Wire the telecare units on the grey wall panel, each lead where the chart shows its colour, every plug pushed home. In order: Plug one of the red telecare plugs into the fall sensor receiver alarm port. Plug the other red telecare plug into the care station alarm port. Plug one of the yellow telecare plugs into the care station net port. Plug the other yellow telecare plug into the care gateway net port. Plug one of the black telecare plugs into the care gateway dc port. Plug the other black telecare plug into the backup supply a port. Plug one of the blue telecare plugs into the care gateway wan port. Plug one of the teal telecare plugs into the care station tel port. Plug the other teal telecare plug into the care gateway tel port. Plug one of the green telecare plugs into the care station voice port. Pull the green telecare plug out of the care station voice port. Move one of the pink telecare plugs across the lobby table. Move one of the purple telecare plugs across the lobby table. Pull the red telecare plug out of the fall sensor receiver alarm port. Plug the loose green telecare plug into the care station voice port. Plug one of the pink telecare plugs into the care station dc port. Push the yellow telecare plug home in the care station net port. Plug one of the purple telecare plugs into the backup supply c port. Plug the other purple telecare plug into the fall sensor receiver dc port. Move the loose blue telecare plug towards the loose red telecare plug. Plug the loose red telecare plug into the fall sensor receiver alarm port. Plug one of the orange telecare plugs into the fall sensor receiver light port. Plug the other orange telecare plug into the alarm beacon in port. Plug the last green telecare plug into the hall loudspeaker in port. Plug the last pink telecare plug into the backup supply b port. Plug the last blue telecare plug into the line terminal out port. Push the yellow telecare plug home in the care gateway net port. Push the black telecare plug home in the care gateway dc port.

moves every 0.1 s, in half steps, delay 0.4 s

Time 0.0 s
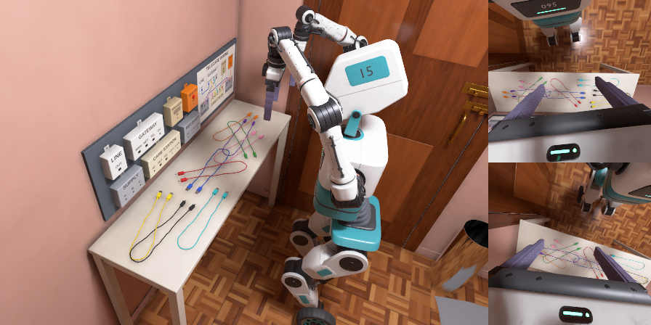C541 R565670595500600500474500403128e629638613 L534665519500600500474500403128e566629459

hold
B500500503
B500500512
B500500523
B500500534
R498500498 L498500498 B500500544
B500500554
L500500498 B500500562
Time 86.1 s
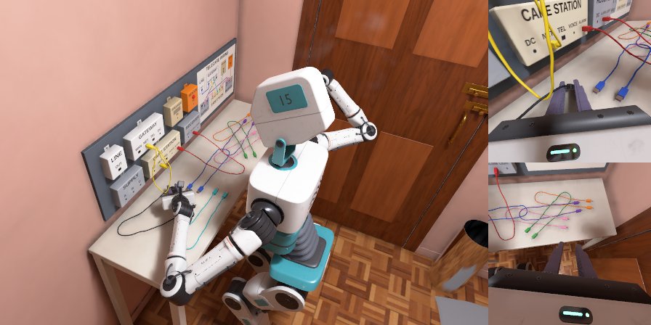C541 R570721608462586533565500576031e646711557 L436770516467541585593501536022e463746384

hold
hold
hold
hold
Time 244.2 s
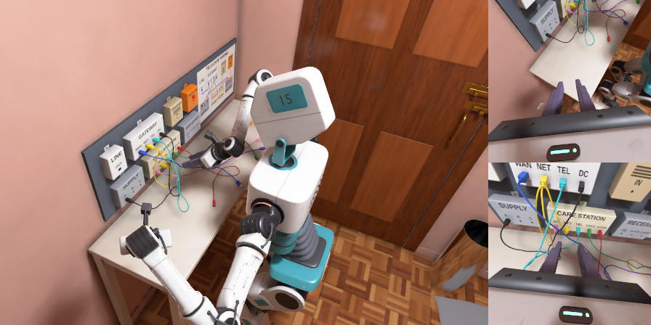C541 R458732518430561536546501589041e527656557 L440721408485581557597500525031e498718344

R532518577498538498500e504502509
R534518578498540498500
R534518578498540498500
R533518575500538498500
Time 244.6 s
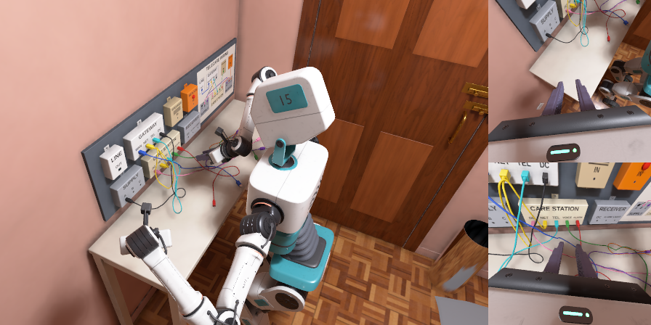C541 R469734532442562552567500574031e529655559 L440720408485581557597500525031e498718344

R533518575500538498500
R533518575500538500500
R533518575500538500500e512510525
R534516576498538500500e516510525
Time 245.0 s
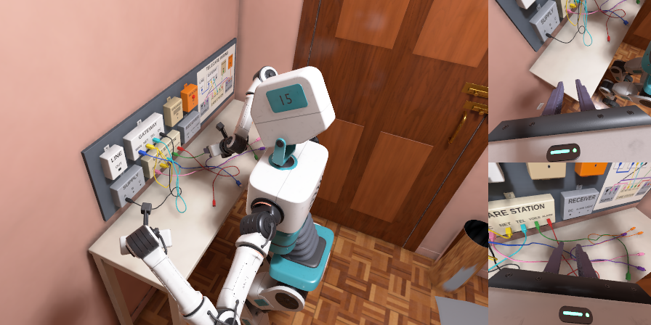C541 R476738549460564566586500551031e530657563 L440720408485581557597500525031e498718344

R533516582500536500500e518514534
R532520588500534500500e519518538
R532520590500532500500e523520539
R531520591500530500500e525522537
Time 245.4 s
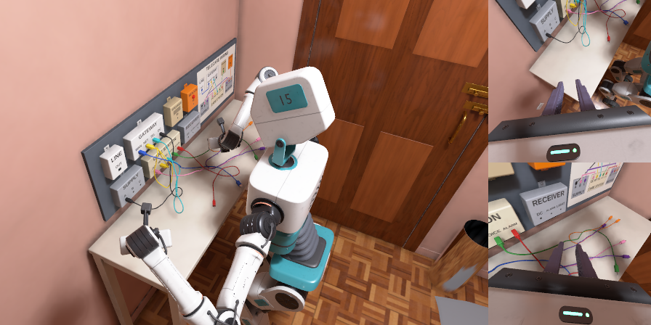C541 R483742566481564574597500524031e533660569 L440721408485581557597500525031e498718344

R531520591500530498500
R531520591500532500500
R531520593502532500500
R531522593502530500500e525542539
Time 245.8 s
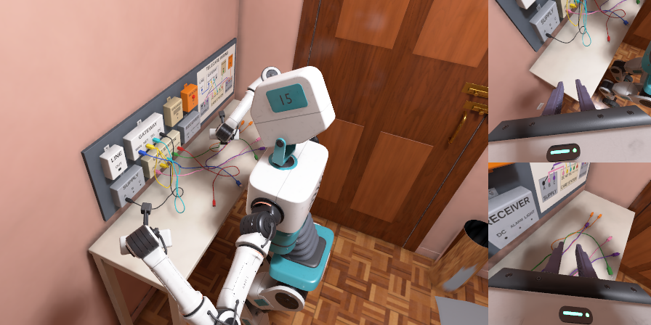C541 R491746586500565576600500499031e538665578 L440720408485581557597500525031e498718344

R531520591502530500500e527548542
R532520590500530500500e523554539
R528518579500526500500e517542528
R523514563502520500500
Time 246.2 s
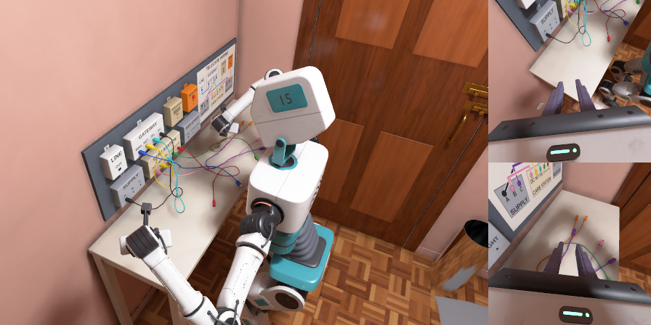C541 R498751607519565574597500475031e544672587 L440721408485581557597500525031e498718344

R512506535502512500500
hold
hold
R498500500
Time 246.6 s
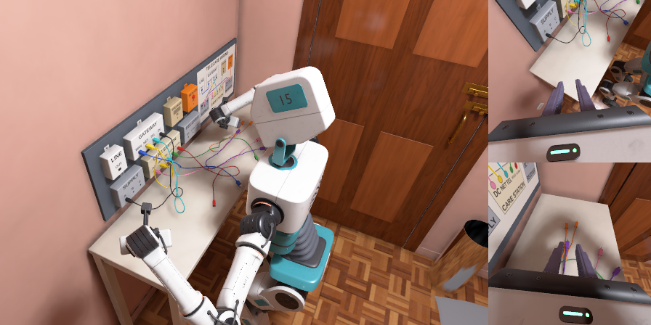C541 R503755623533565569590499457031e548680592 L440720408485581557597500525031e498718344

hold
hold
hold
R507506518500496500487e516514511
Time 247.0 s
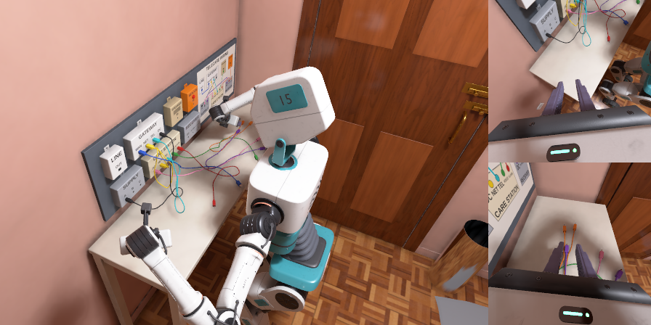C541 R504755626535564568589500454031e548681593 L440720408485581557597500525031e498718344

R512516535500492500500e532528522
R515536539500490500500e534544527
R511550537502490500500e528548524
R506560522e513550517
R501560504e495540507
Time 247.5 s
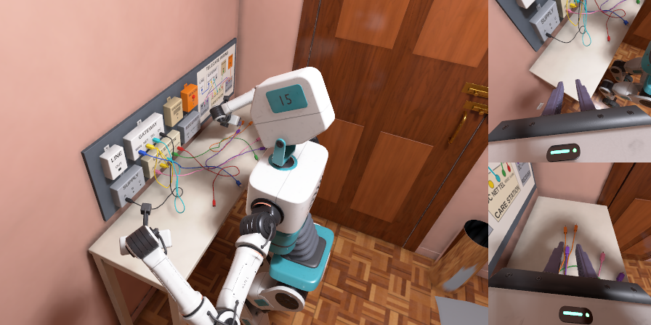C541 R506757630533564569590500457031e551684595 L440720408485581557597500525031e498718344

R498546498e491524502
R498526498
R500510500
R500504500
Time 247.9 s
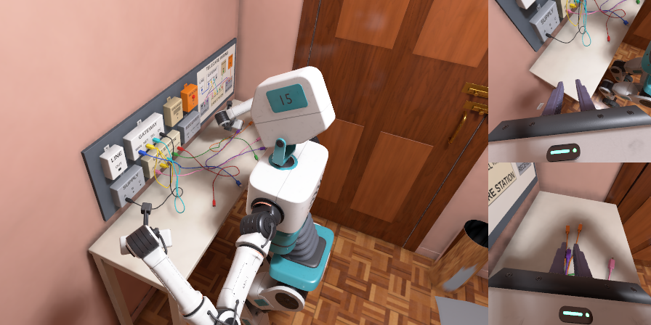C541 R507768634530564571592500461018e554692599 L440720408485581557597500525031e498718344

hold
R500500500498500500491
R500500500500500500491
R500500500500500500491
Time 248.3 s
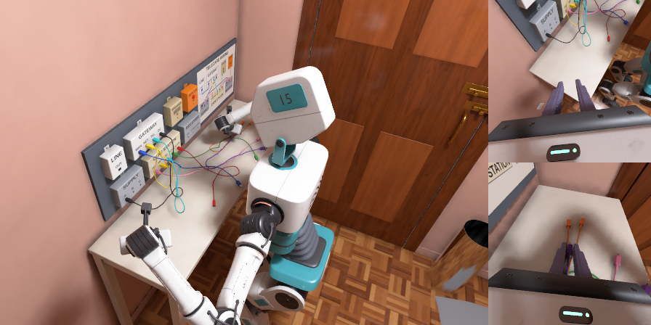C541 R507773634530564571592500461018e553696599 L440720408485581557597500525031e498718344

hold
R500500500500500500492
R500500500500500500494
R500500500500500500494
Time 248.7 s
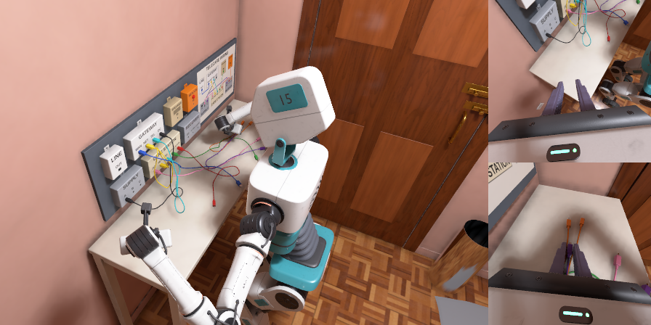C541 R507773634530564571592500461017e553696599 L440720408485581557597500525031e498718344

R500500500500500500494
hold
hold
R500486500
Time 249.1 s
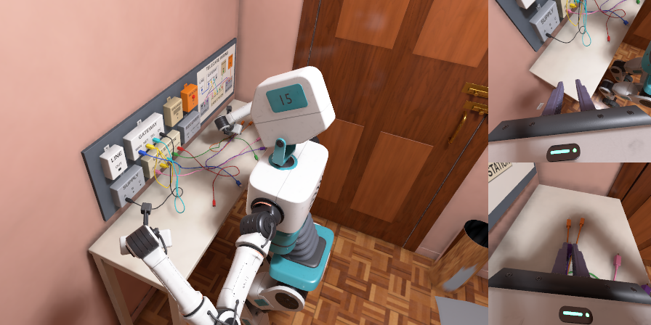C541 R507773634530564571592500461012e553696599 L440720408485581557597500525031e498718344

R500470500
R500452492
R498442479500498500500
R493438460500494500500
R492444446500492500500
R491456449500492500500
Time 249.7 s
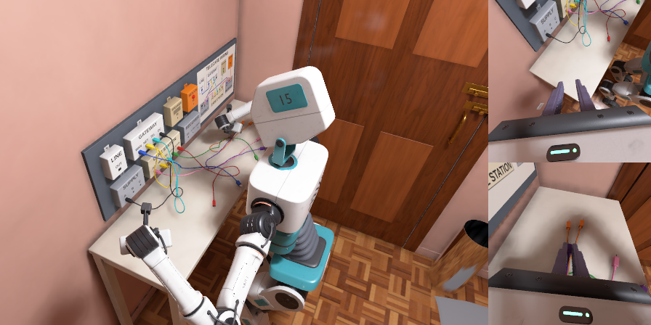C541 R507769634530564571592500461012e554694599 L440720408485581557597500525031e498718344

R495470464
R497484483500498498500e495486495
hold
hold
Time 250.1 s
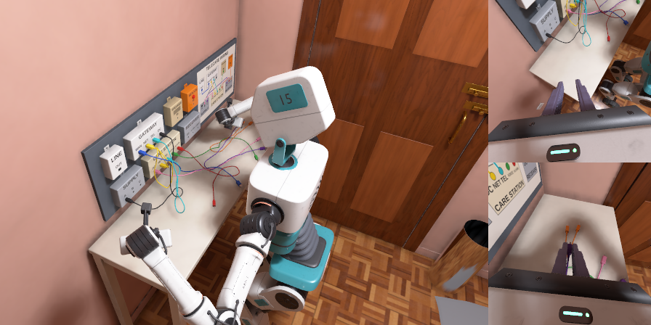C541 R506756625526564572594501466012e556689598 L440720408485581557597500525031e498718344

hold
hold
hold
R495490485500498500500
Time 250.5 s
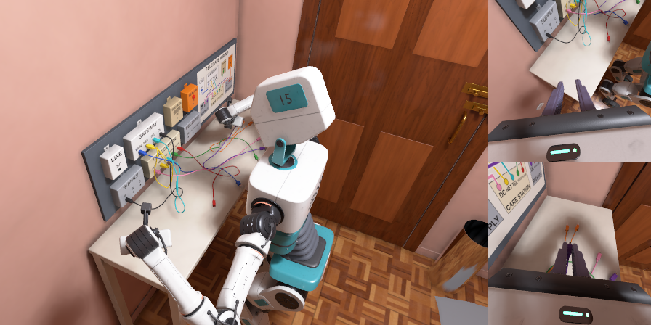C541 R505753621525564573595500467012e555687598 L440720408485581557597500525031e498718344

R490476470500494502500
R481458448500490502500
R476446432500488500500e476454475
R472440423500486498500e469444468
R473440419498486498500e471460472
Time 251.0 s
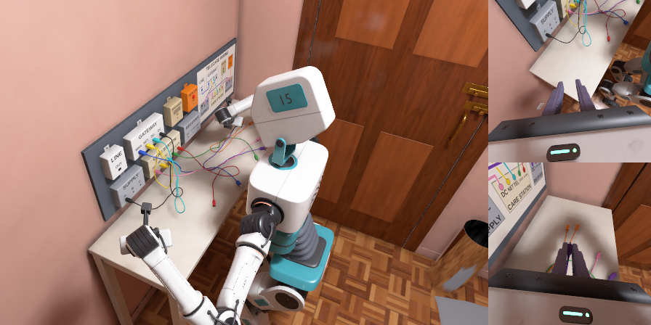C541 R504750618523564573595500470012e555686597 L440720408485581557597500525031e498718344

R473446417498482500500e470470474
R471454417500478500500e471468470
R467460414500474500500
R466466412500472500500
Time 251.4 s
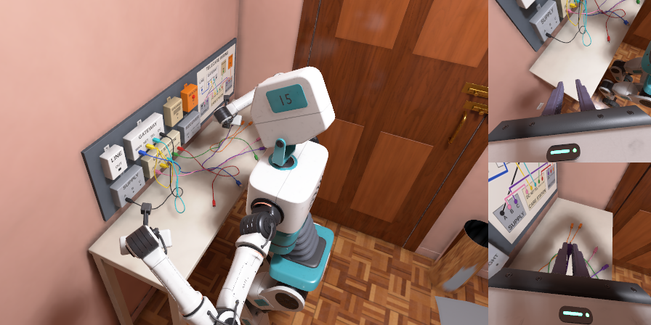C541 R498737602515564575598500480012e549676591 L440720408485581557597500525031e498718344

R468468412500470500500
R468468412498470500500
R470476411498468500500
R472486409500466500500e473474460
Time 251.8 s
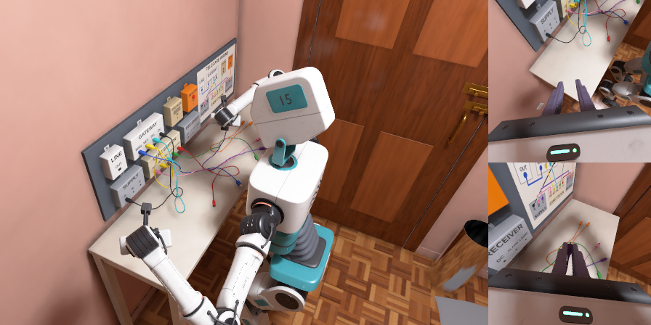C541 R491728582500564577600500500012e542670584 L440720408485581557597500525031e498718344

R474494410500464500500e475476461
R479498408498462500500
R479500408498462500500
R479502408500462500500
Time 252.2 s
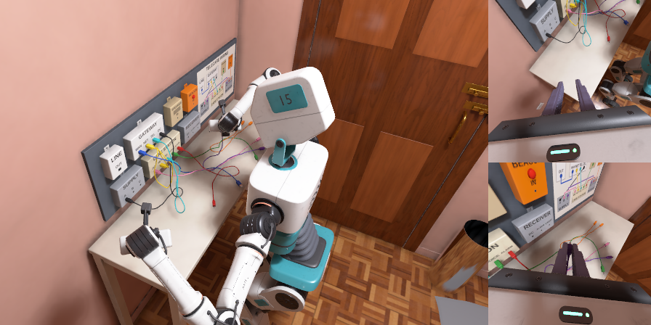C541 R485723565484564575598500521012e537666578 L440720408485581557597500525031e498718344

R477502408500462500500
R477502408498464500500
R472504409498466500500
R467508408500466500500
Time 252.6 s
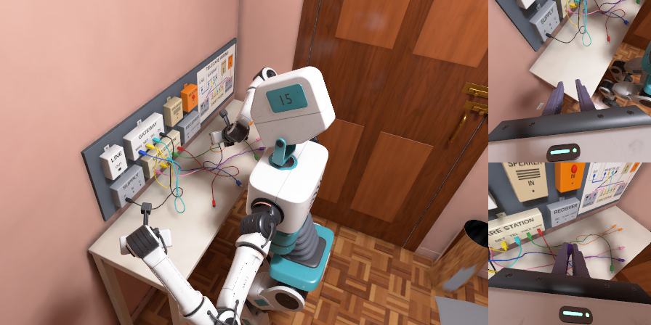C541 R480723545463564567588500548012e531661569 L440720408485581557597500525031e498718344

R463512407500466500500e474500454
R463512407498466500500e476502457
R461512407498468502500e475506459
R458514409498468502500
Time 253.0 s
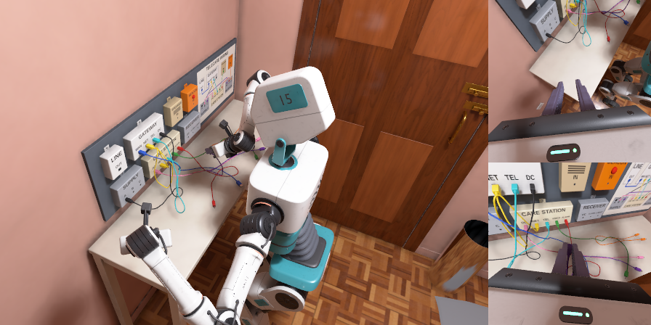C541 R475723524447564555572500570012e524660560 L440720408485581557597500525031e498718344

R453514414500472500500
R446514422500480500500
R434516430498490502500
R426516441498496502500
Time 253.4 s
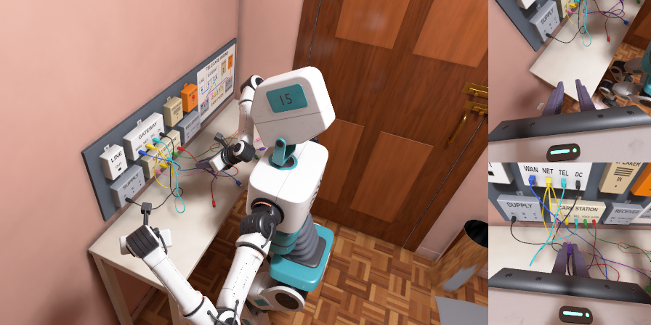C541 R465727501434564538550500587012e517662547 L440721408485581557597500525031e498718344

R422520459
R421528477
R422536502
R426544523
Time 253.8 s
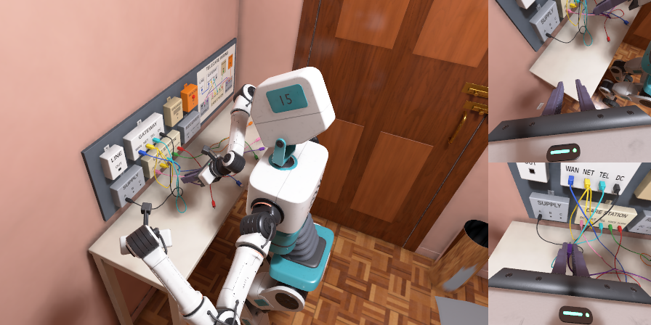C541 R451730485431565532542500591012e510667535 L440720408485581557597500525031e498718344

R429544533
R432540536
R436534535
R443526532
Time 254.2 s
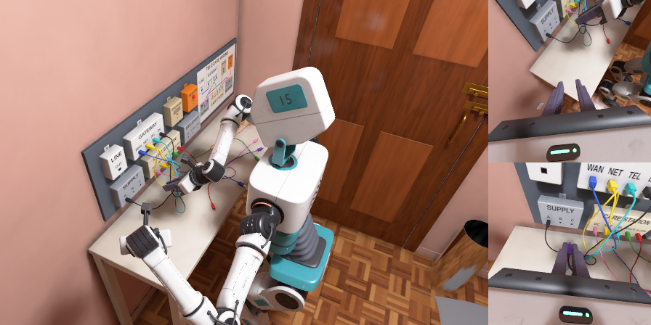C541 R436736483430564532541500591012e506672531 L440720408485581557597500525031e498718344

R459518525
R475512516e498506502
R488504510
R495500503
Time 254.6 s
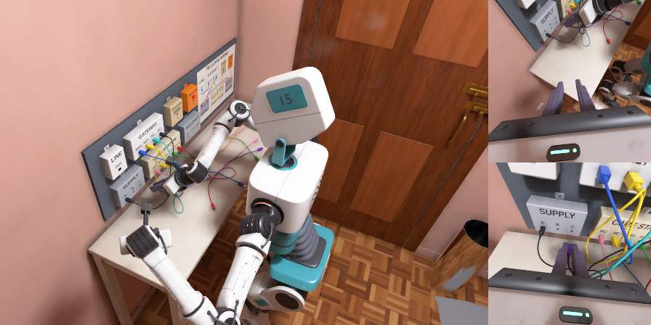C541 R420745491430564532541500591012e502681533 L440720408485581557597500525031e498718344

hold
hold
hold
R493500505502500500500
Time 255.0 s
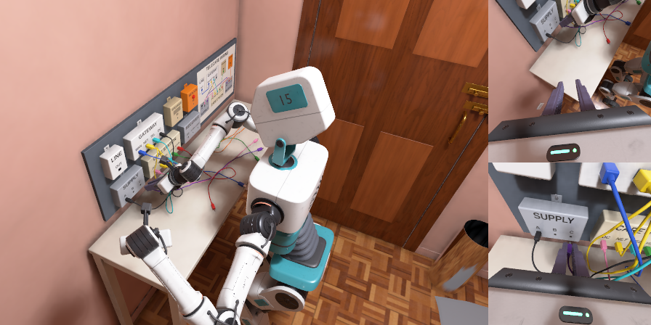C541 R417747493430564531541500591012e502682533 L440720408485581557597500525031e498718344

R484500509
R482500507
R487500506
R491500504
R491500504
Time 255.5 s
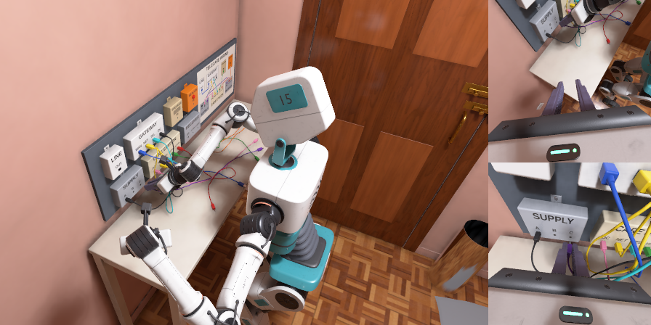C541 R416747494430564532541500591012e502683533 L440720408485581557597500525031e498718344

R489498504
R491498506
hold
hold
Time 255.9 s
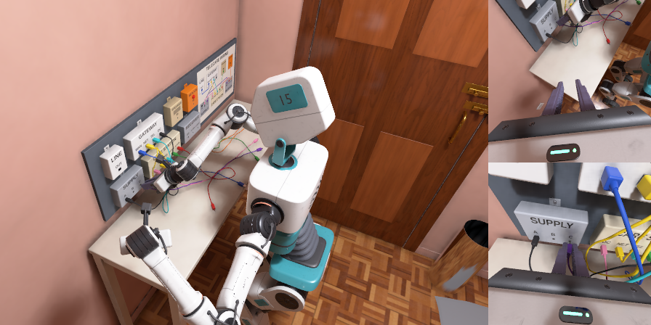C541 R413747495430564532541500591012e501684533 L440720408485581557597500525031e498718344

hold
hold
R491500506
R486498508
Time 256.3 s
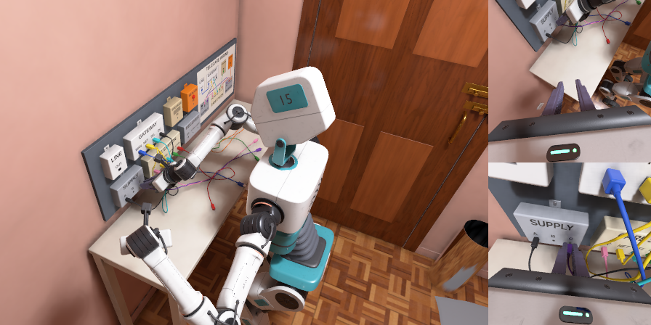C541 R412747495430564532541500591012e501684533 L440720408485581557597500525031e498718344

R482498511
R475498514
hold
hold
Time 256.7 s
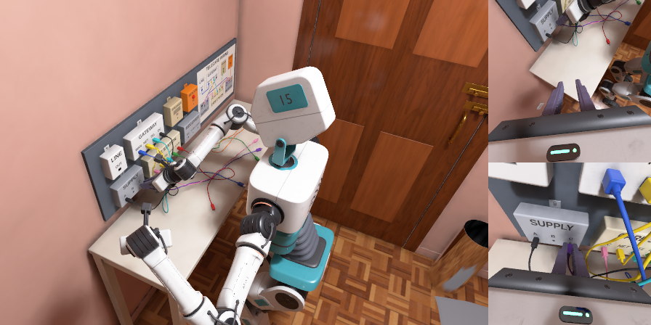C541 R412747495430565532541500591012e501684532 L441720408485581557597500525031e498718344

hold
hold
R491498504501500504519
R498500502
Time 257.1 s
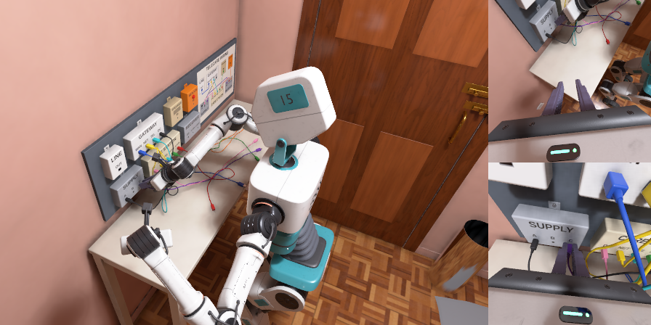C541 R411747496431566532541499591012e501685532 L441720408485581557597500525031e498718344

R500500500
hold
hold
hold
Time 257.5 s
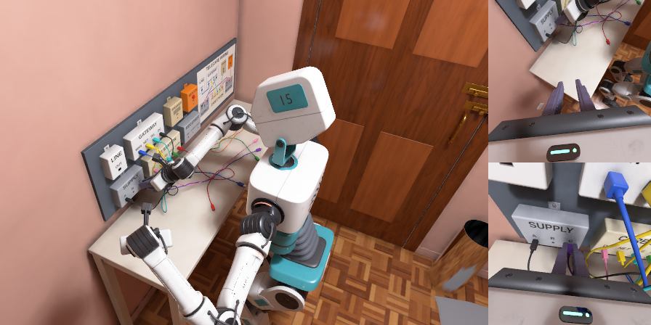C541 R411747496431565532541499591012e501685532 L440720408485581557597500525031e498718344

hold
R511490494
R525478488
R542466484
R558460474
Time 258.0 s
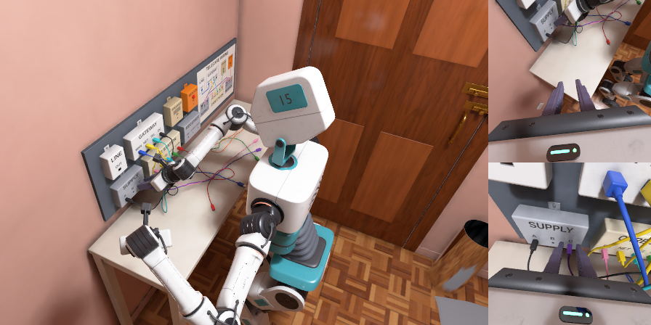C541 R410747496430564532541500591031e501685532 L440720408485581557597500525031e498718344

R571458467500500500500
R580460462
R588466466e520458492
R593470473498504498500e520460492
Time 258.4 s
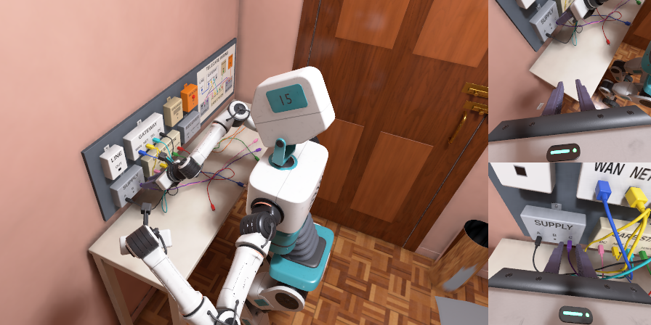C541 R419740492430564532541500591031e503679533 L440720408485581557597500525031e498718344

R597476484497508493500e519468497
R600482499498512491500
R593488514496516491500
R582494528496522491500
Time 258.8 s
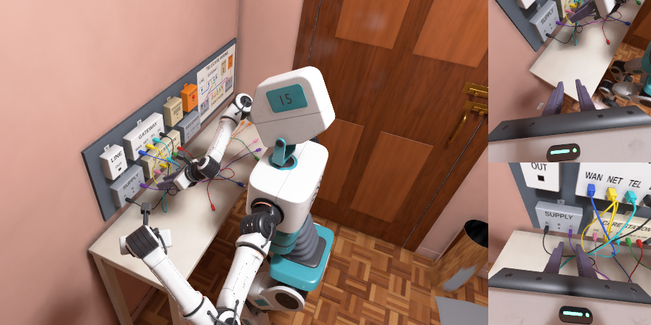C541 R436733485429563531541500591031e506672533 L440720408485581557597500525031e498718344

R566504551496528491500e513482515
R552512569496534491500e523472519
R544514578496538491500e521480526
R542514579495538493500e521482528
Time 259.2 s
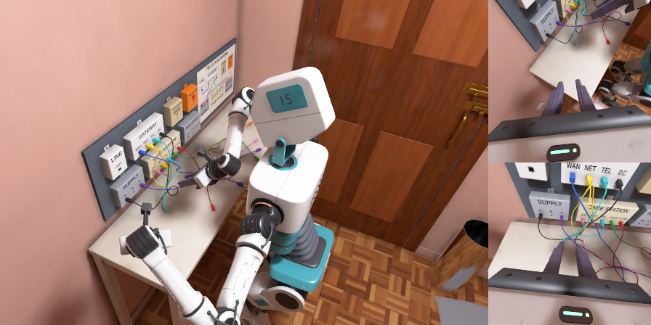C541 R456729486436568535549501587031e510666533 L440720408485581557597500525031e498718344

R540514581495538493500e527476530
R540512579495540495500
R542512577493538495500
R542514579493538495500e526490544
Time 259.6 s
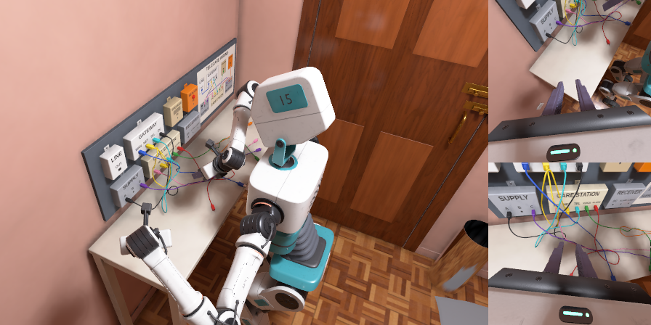C541 R469732503452573549572501569031e516660540 L440720408485581557597500525031e498718344

R542514579495538495500e534482537
R542514577494538497500e533490543
R542514577493538497500
R542514577493536497500
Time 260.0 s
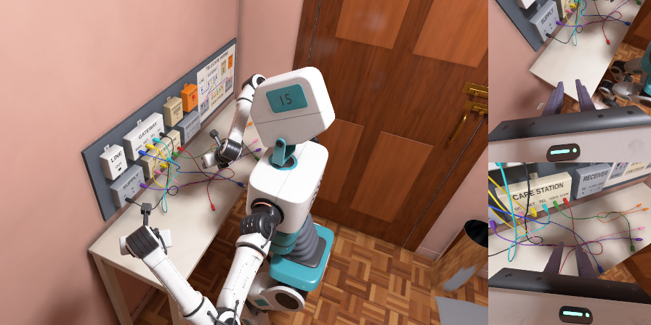C541 R477735518468577555587501549031e519658547 L440720408485581557597500525031e498718344

R542514577494536497500
R543514575494538499500
R542516569496538499500
R545520563498538500500
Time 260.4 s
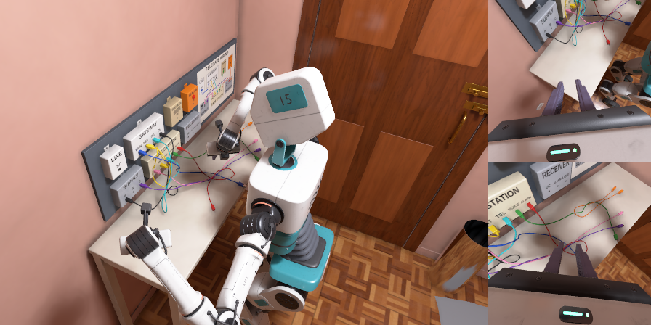C541 R486738536486581557598501522031e527657558 L440720408485581557597500525031e498718344

R546522560500538500500
R546522558502538498500
R546522558502538498500
R546522558500538500500e534514533
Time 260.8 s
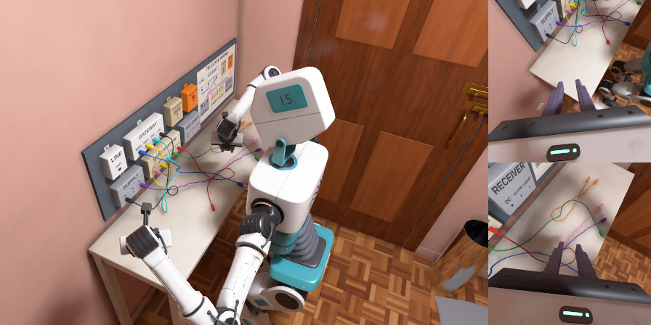C541 R497742553505583555599501490031e536661573 L440720408485581557597500525031e498718344

R546522558500536500500
R544522555500536500500
R544522555500538500500
R544522557502538500500
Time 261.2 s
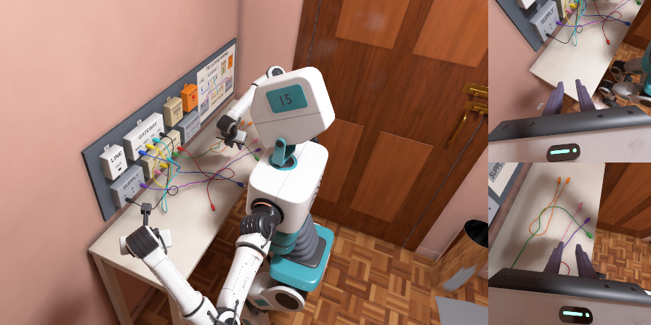C541 R507747566522583551592500461031e543664581 L440720408485581557597500525031e498718344

R544522557502536500500
R543522555500536498500
R535518543500530498500
R523512531502520500500
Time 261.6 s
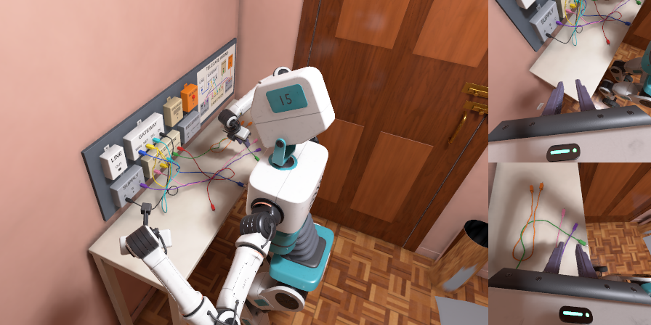C541 R517752579535583543577500436031e552670589 L440720408485581557597500525031e498718344

R511504516
R503500505500502500500
hold
hold
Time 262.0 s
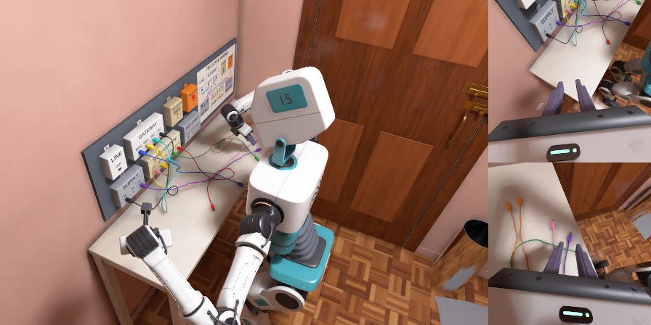C541 R525756588544583534562500421031e559674593 L440720408485581557597500525031e498718344

hold
R517506509502500500487
R533514520502502500500
R541530528500504500500
R539546528
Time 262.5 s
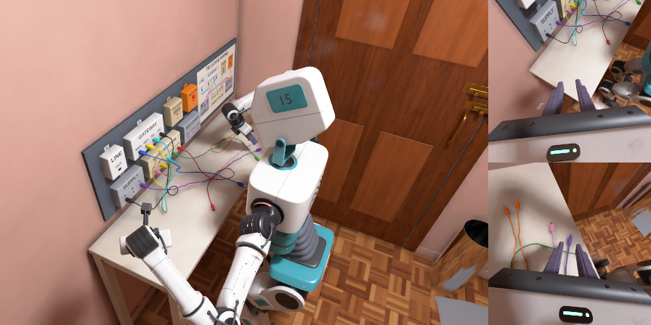C541 R526756589545583533560500420031e561675594 L440720408485581557597500525031e498718344

R525558517e515548519
R507562503e495554517
R498548500e491544513
R498528500e497528507
